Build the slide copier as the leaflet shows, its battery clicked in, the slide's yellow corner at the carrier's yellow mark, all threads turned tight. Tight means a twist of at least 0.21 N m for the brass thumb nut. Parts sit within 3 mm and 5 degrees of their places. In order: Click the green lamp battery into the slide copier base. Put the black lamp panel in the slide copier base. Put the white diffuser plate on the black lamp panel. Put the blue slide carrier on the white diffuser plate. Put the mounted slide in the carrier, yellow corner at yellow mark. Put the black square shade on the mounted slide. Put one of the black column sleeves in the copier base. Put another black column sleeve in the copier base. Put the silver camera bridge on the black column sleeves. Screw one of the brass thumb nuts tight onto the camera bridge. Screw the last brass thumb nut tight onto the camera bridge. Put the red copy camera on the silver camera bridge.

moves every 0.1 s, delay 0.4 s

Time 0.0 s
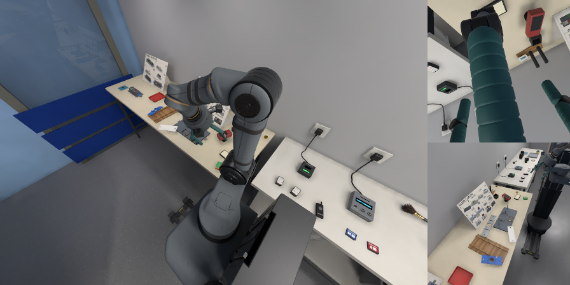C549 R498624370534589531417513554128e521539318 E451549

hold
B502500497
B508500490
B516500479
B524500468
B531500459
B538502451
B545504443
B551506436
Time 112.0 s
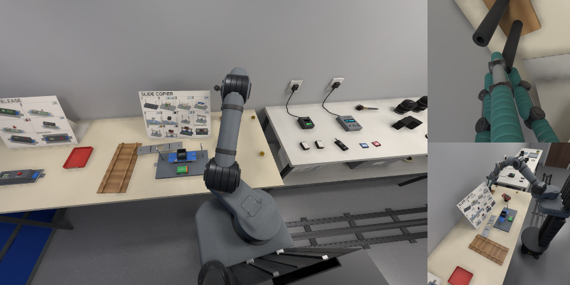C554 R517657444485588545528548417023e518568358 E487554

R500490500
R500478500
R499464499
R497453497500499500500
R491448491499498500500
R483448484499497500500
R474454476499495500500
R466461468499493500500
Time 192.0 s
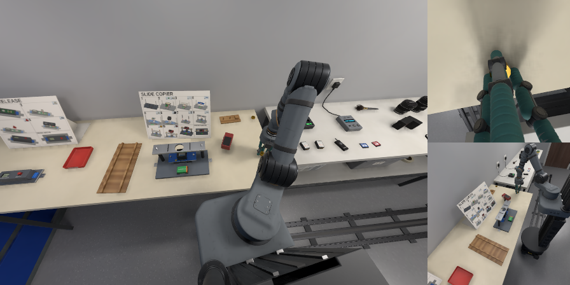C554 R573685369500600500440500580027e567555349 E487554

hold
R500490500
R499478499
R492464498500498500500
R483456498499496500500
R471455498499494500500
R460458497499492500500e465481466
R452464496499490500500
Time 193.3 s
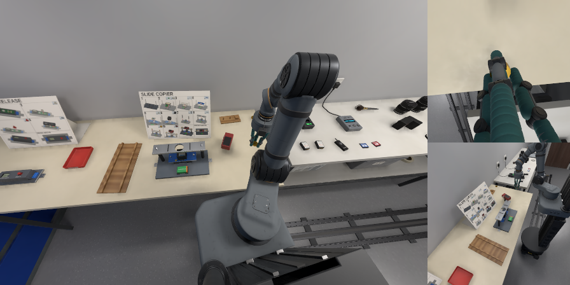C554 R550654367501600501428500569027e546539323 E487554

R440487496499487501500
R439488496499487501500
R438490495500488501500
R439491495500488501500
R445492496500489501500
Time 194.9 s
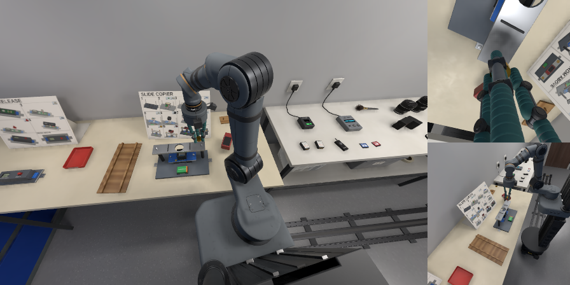C554 R479638361500600500404500527027e515539321 E487554

R504514502
R502508500
hold
hold
hold
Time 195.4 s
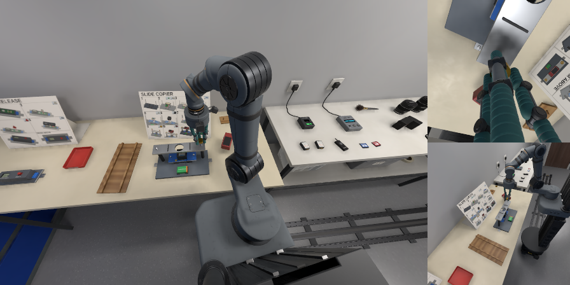C554 R481645362499600501404499527027e514540323 E487554

R500502500
R500504500
R500504500
R500504500
R501505500
R500505500
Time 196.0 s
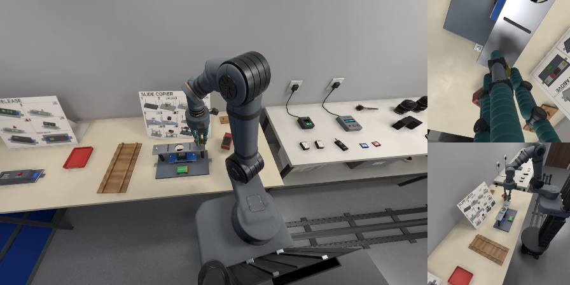C554 R481646362499600501404499527027e514540323 E487554

R500504500
R500504500
R500504500
R500504500
R500503501
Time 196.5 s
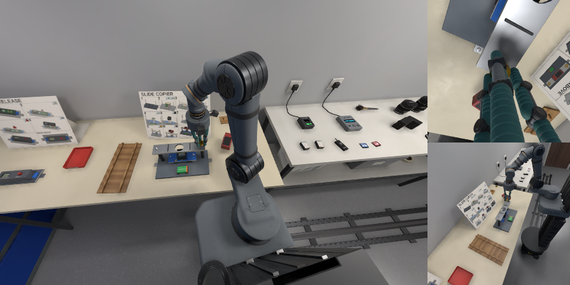C554 R481649362499600501404499527027e513540324 E487554

R500500500
hold
hold
hold
hold
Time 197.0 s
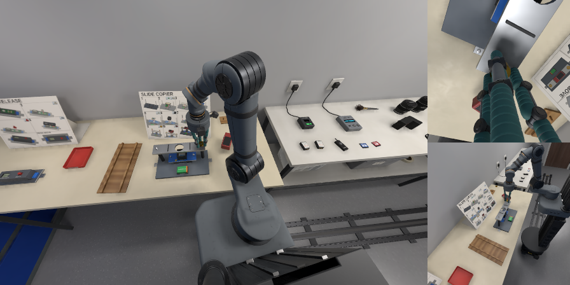C554 R481650362499600501404499527027e513541325 E487554

hold
R500500501500522500505
R500500501500543500500
R500500501501550500500
R500500501501551500500
R500500500500551500500
R500500500500550501500
R500500500500551500500
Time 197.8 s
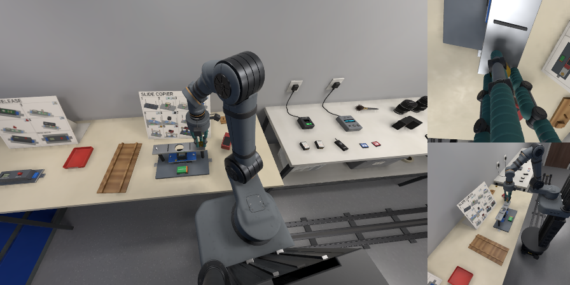C554 R481650362499600501423499564027e511540325 E487554

R500500500500551500500
R500500500500551500500
R500500500500551500500
R500500500500551501500
R499500500500550501500
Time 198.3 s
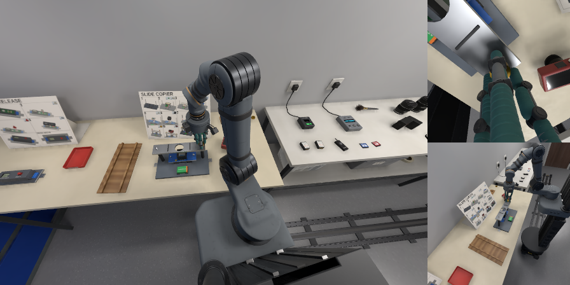C554 R481650362500600501511499599027e508540323 E487554

R499500499500550500500
R499500499500551500500
R499500499500551500500
R499500500500551500500
R499500500500551500500
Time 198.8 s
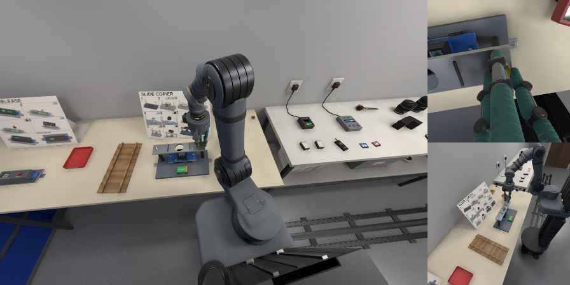C554 R481650362499600500588500547027e505540321 E487554

R499500500500551500500
R498500500500551500500
R498500500500551500500
R498500500500550500500
R498500500500550500500
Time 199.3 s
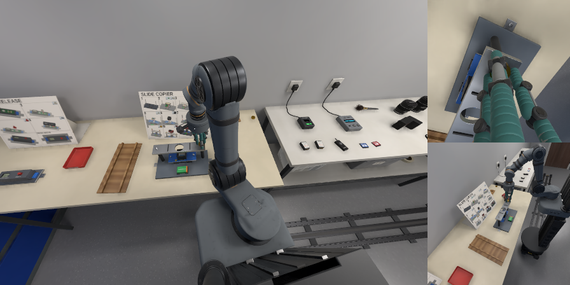C554 R482650362499600500588501452027e501540319 E487554

R498500500500551500500
R498500500500551500500
R498500500501551500500
R498500500500551500500
R499500500500551500500
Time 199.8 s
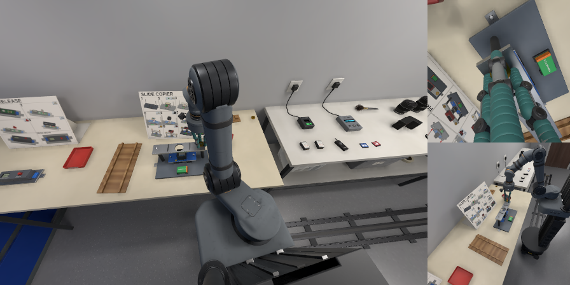C554 R482650362499600500509500400027e497541317 E487554

R499500500500547500500
R499500500500529500500
hold
R499500500500501500500
hold
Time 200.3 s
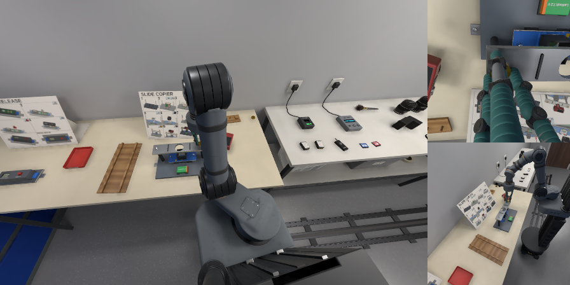C554 R482650362499600501423500437027e495541316 E487554

R499500500500500500511
R499500500500497500500
R499500500500489500500
R500500500500472500500
R501500501500455500500
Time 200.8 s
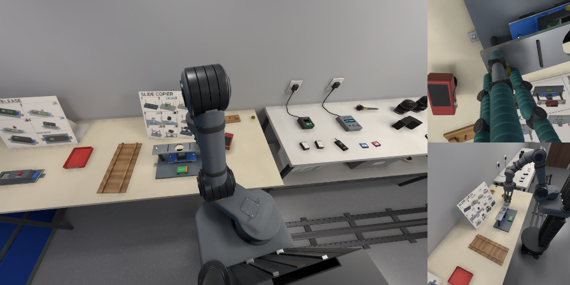C554 R482650362499600500413500450028e494541316 E487554

R501500501500448500500
R500500500500447500500
R500500499500447501500
R500500500500447501500
R501500500500447500500
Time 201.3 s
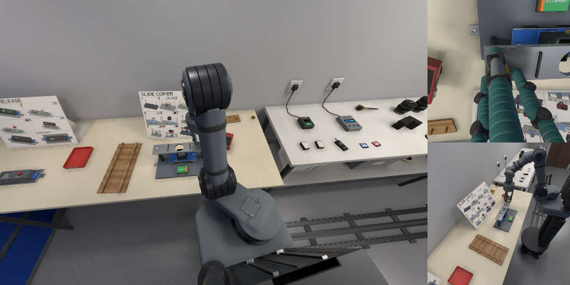C554 R481650362500600501449500414039e496541317 E487554

R500500500500447500500
R500500500500447500500
R500500500499448500500
R501500500499448500500
R500501501500447500500
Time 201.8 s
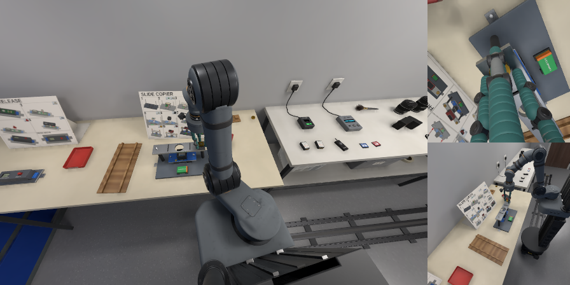C554 R481650362499600501547501412039e499540318 E487554

R500501500500447500500
R500500500500447500500
R500499500499447500500
R500500500499448500500
R500500500499448500500
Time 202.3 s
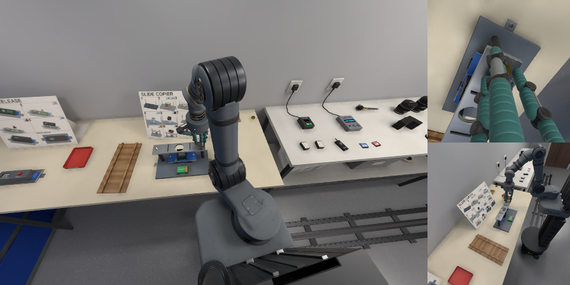C554 R481651362500600501600500494039e503540320 E487554

R500500500500447500484
R500500501500447501500
R501500500499455500500
R501500500499492500500
R500500500500532500500
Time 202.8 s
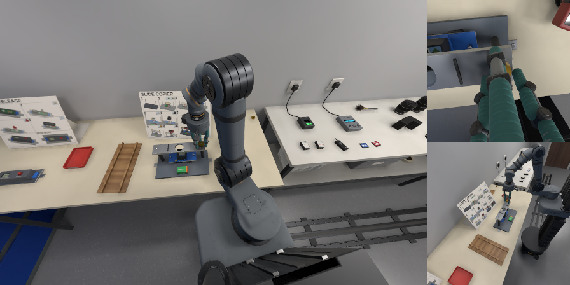C554 R481650362500600501558499582039e507540322 E487554

R500500500500550500500e491499494
R500500500500553500500
R500500499500552500500
R500500499500552500500
R499500499500552500500
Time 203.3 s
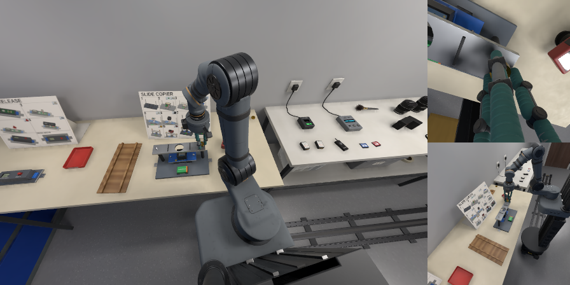C554 R481650362500600501545500589028e506540322 E487554

R499500499500552500500
R499500499500552500500
R499500499500552500500
R499500499500552500500
R498500499500552500500
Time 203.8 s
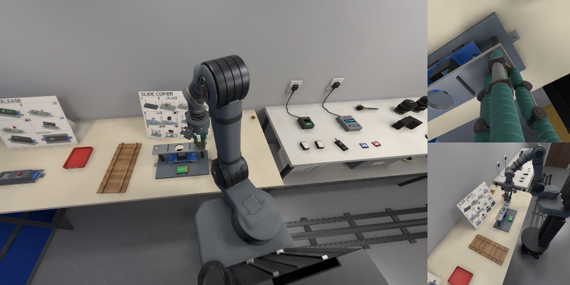C554 R482650362500600500600500509027e502540320 E487554

R498500500500552500500
R498500500501553500500
R498500500501553500500
R498500500500552500500
R498500500500552500500
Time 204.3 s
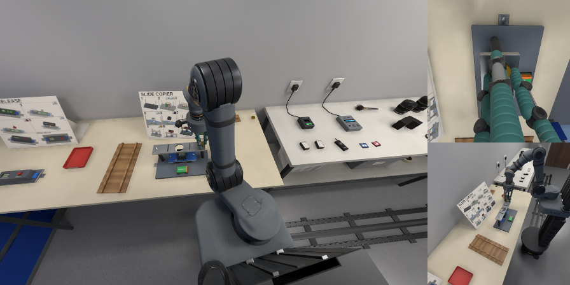C554 R482650362499600500561500421027e499541318 E487554

R498500500500552500500
R498500500500552500500
R498500500500552500500
R499500500500552500500
R499500500500548500500
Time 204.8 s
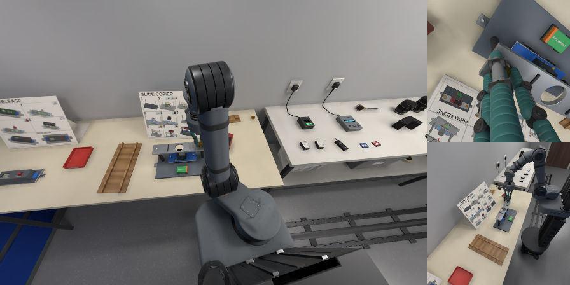C554 R482651362499600500465500406027e496541317 E487554

R499500500500530500500
hold
hold
hold
R499500500500496500511
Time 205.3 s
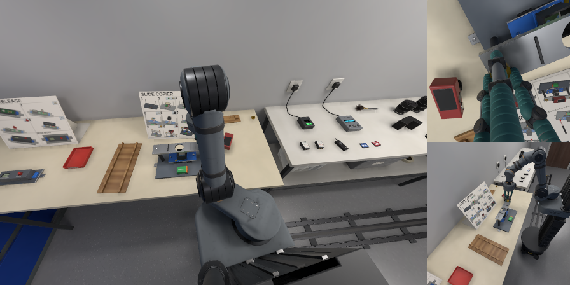C554 R482651362499600500404499472027e494542315 E487554

R499500500500489500500
R499500500500473500500
R500500500500457500500
R501500500500450500500
R501500501500449500500
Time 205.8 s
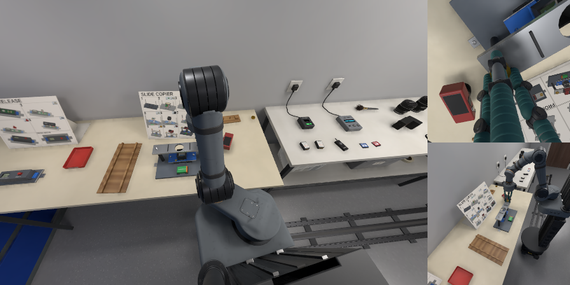C554 R481651362499600500404500471029e494542315 E487554

R500501501500449501500
R500501500500449501500
R500500500500449500500
R500499500500449500500
R500500500500449500500
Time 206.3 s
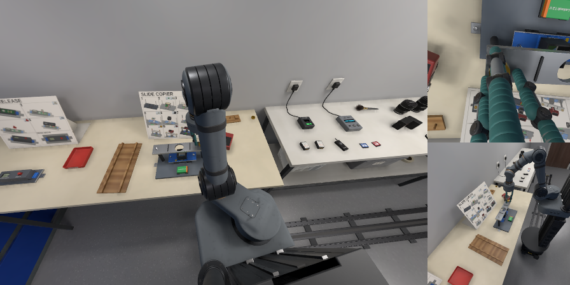C554 R481651362500600501458501409039e496541317 E487554

R500500500500449500500
R500500500500449500500
R501500500499449500500
R501500500499449500500
R500500500500449500500
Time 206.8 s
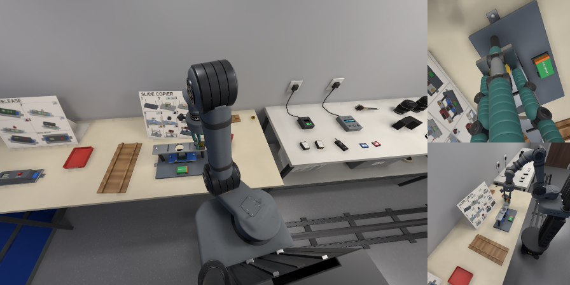C554 R481651362500600501553501415039e499540318 E487554

R500500500500449500500
R500500500499449500500
R500500500499449500500
R500500500499449501500
R500500500500449501500
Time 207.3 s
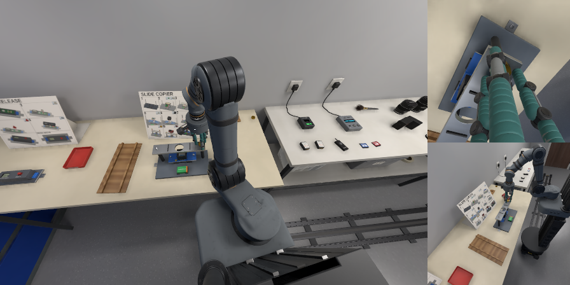C554 R481651362500600501600500497039e502540320 E487554

R500500500500449500484
R500500500500449500500
R500500501500456500500
R501500500500493500500
R500500500500533500500
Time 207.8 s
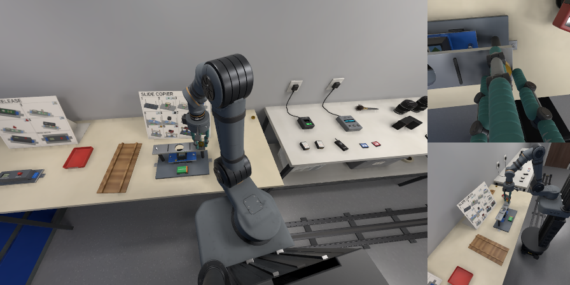C554 R481651362499600501557500582039e507540322 E487554

R500500501499550500500
R500500501500553500500
R500500501500553500500
R500500500500552500500
R500500500500552500500
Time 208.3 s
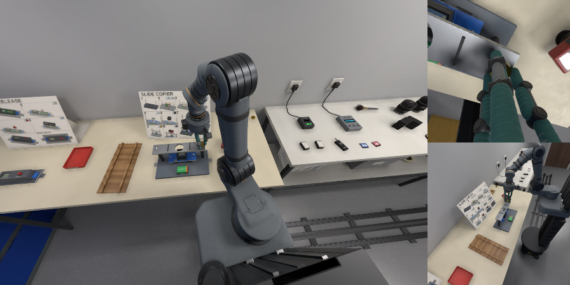C554 R482651362500600501547500588028e507540322 E487554

R500500500501552500500
R500500500501552500500
R500500500500552500500
R500500500500552500500
R499500499500552500500
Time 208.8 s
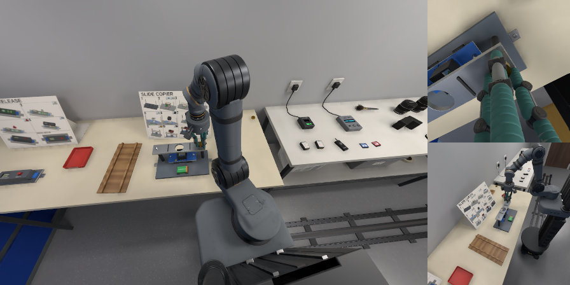C554 R482651362499600500600501507027e503540320 E487554

R499500499500552500500
R499500499500553500500
R499500499500552500500
R499500499500552500500
R499500499500552500500
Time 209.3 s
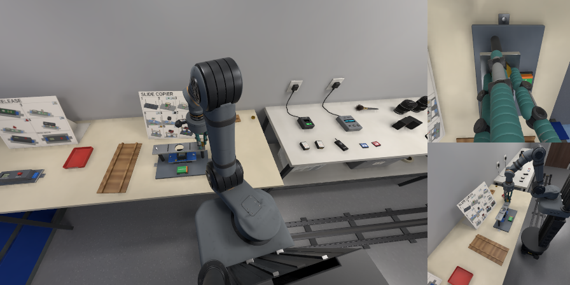C554 R482651362499600500560501420027e499541318 E487554

R498500499500552500500
R498500499500552500500
R498500499500552500500
R498500499500552500500
R498500499500549500500
